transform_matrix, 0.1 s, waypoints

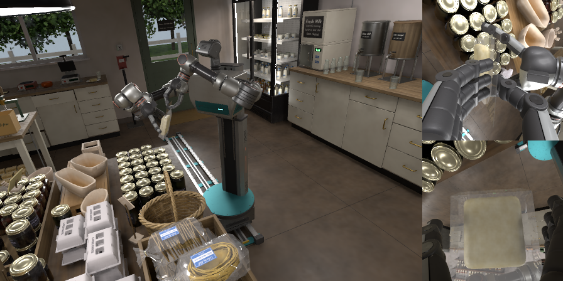R 556 -19 309, -25 52 -82, -84 -53 -8, 126, tips 0 -80 143, 23 78 145, 0 78 145, -23 78 145. L 522 20 418, 47 -33 -82, 39 -76 53, 0, tips 0 7 145, 23 -8 146, 0 -8 146, -23 -9 146. Base. Camera 1441 957 830, -72 -54 -44, -57 82 -8
right matrix: 0.473 -0.845 -0.250 0.556 -0.670 -0.530 0.520 -0.019 -0.572 -0.078 -0.816 0.309; gripper: 0.126; thumb: 0.000 -0.080 0.143; index: 0.023 0.078 0.145; middle: 0.000 0.078 0.145; ring: -0.023 0.078 0.145
left matrix: 0.792 0.386 0.474 0.522 0.566 -0.755 -0.331 0.020 0.230 0.530 -0.816 0.418; gripper: 0.000; thumb: 0.000 0.007 0.145; index: 0.023 -0.008 0.146; middle: 0.000 -0.008 0.146; ring: -0.023 -0.009 0.146
base: 0.000 0.000 0.000

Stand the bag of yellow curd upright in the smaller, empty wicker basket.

right matrix: 0.485 -0.840 -0.244 0.557 -0.665 -0.535 0.521 -0.022 -0.568 -0.090 -0.818 0.315; thumb: 0.000 -0.080 0.142; index: 0.023 0.079 0.145; middle: 0.000 0.077 0.145
left matrix: 0.791 0.385 0.476 0.521 0.567 -0.754 -0.331 0.021 0.231 0.532 -0.815 0.419; thumb: 0.000 -0.004 0.139; index: 0.023 -0.002 0.144; middle: 0.000 -0.001 0.143; ring: -0.023 -0.003 0.144
base: 0.000 0.000 -0.001
